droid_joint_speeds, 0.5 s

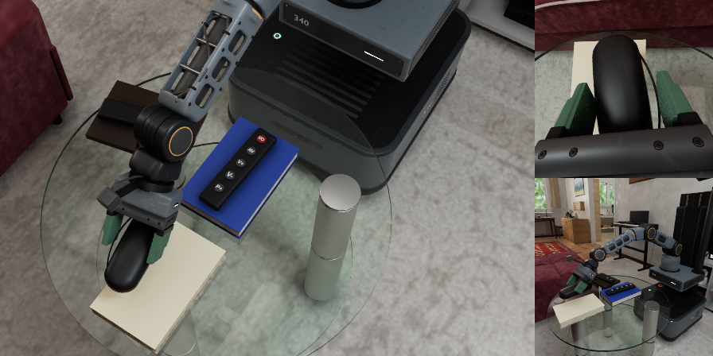R joints 1 59 53 18 23 156, 807 14 109, 72 11 -68, 16 -99 0, 68. Torso joints 124. Camera 1111 434 1187, -42 -25 -87, -54 84 2

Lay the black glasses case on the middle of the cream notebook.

[-0.09, 0.11, -0.12, 0.03, 0.01, -0.02, 0.38, 0.000]
